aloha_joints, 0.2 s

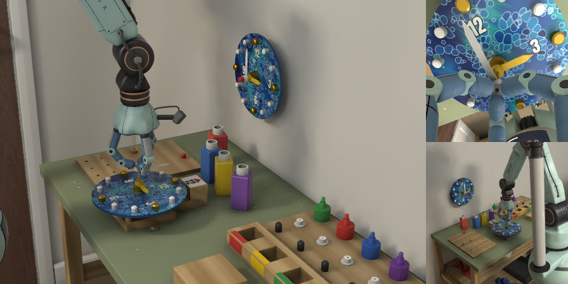R joints 9 16 128 3 28 136, 353 -55 115, 0 0 -100, -84 -55 0, 10, tips 0 -13 133, 11 7 132, -11 6 133. Torso joints 278. Base. Camera -145 -1325 779, 43 81 -41, 88 -47 1
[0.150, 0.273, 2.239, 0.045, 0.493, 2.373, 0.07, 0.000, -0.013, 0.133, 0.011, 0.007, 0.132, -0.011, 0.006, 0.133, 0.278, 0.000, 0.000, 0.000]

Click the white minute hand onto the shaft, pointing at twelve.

[0.150, 0.278, 2.240, 0.046, 0.487, 2.337, 0.00, 0.000, 0.005, 0.119, -0.010, -0.007, 0.112, 0.011, -0.007, 0.111, 0.278, 0.000, 0.000, 0.000]
